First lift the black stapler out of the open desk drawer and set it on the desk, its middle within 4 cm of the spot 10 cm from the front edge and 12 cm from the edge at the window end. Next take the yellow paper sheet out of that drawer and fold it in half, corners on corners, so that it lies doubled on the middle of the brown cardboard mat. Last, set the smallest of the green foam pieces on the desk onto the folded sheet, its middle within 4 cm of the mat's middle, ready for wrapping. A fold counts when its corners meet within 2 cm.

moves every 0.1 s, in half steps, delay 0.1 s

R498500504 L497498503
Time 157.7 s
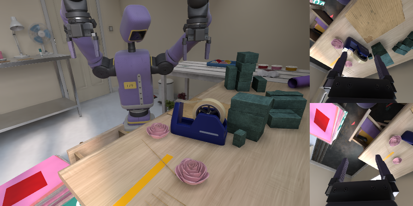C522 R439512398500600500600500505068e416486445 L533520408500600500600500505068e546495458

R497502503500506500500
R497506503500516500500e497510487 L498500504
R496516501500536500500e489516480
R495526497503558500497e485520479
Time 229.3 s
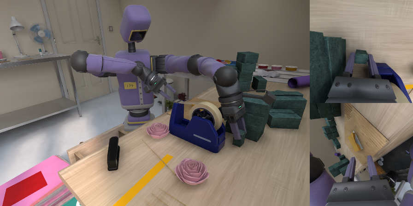C522 R514561429576564489436577509028e425518421 L560573362525593474427501432030e540528431

L498498507499500498497
hold
hold
L495498507500500500497
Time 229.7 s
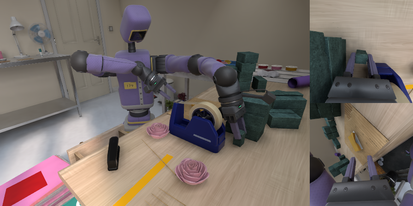C522 R514561429576564489436577509028e425518421 L560573362525593474427501432028e540528432

hold
hold
hold
L496494508500500500497
L496488508
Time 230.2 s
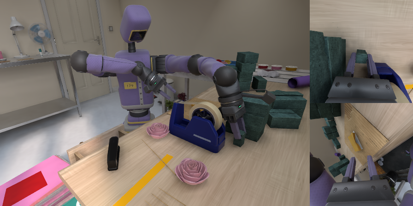C522 R514561429576564489436577509028e425518421 L560573362525593474427501432026e540528431

L493470511
L491454515500500500497
Re500502500 L487440521e499466506
L480434526502502499500
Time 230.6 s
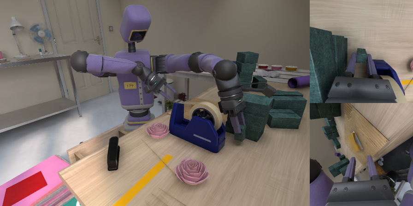C522 R514561429576564489436577509028e425518421 L559567363525593474427501432024e541525433

L471440540500506500500
L458452556500510500500
L452466571500512500500
L454480582501514502500
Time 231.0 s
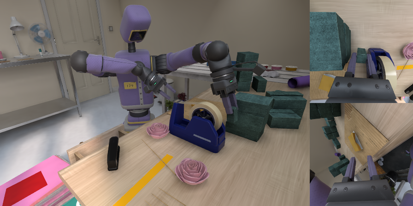C522 R514561429576564490436577509028e425518421 L553554371525593473424501435023e547517441

L468490593503516500500
L484496601503516500500e549512569
L499500602501516502500e545520574
L505504604501516502500
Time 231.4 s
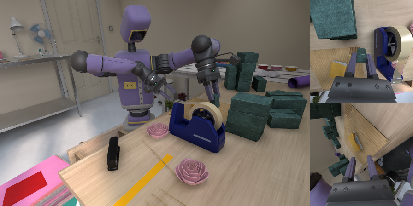C522 R514561429576564490436577509028e425518421 L547551391522593470417501445023e559517456

L510510603503516500500
L513514601503516500500
L513522595504514502500
L513530585504510502500
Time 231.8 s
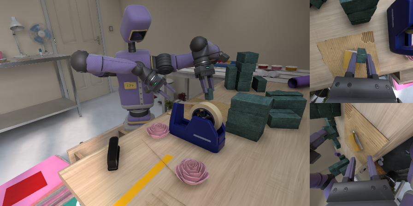C522 R514561429576564490436577509028e425518421 L549553413517593466410501455023e567528474

L509536565503508500500
L507536543
L503526523
L500516510
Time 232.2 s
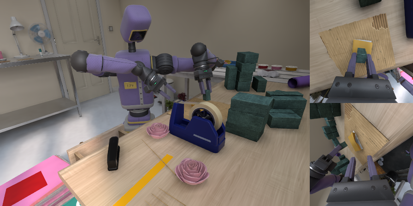C522 R514561429576564490436577509028e425518421 L551561427515593466408501461023e568540488

L498508504502502499500
hold
hold
hold
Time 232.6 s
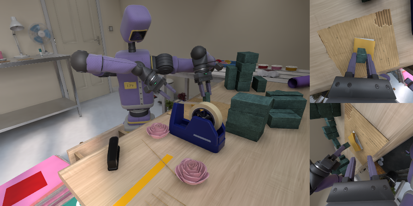C522 R514561429576564489436577509028e425518421 L551563428515593467408501462023e567542489

hold
L500496500
L500496497
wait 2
L497504503
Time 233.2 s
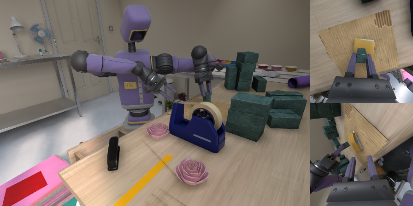C522 R514561429576564489436577509028e425518421 L552563428515593467408501462023e568541489

L497512503
L497518503
L496522501
L497522503
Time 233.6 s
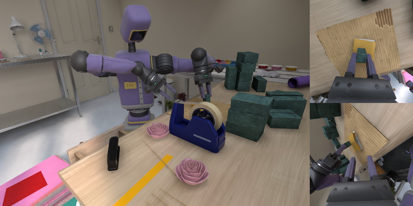C522 R514561429576564489436577509028e425518421 L552566428515593467408501462023e567542490

L497518503
L497512503
L498506501
L498502501
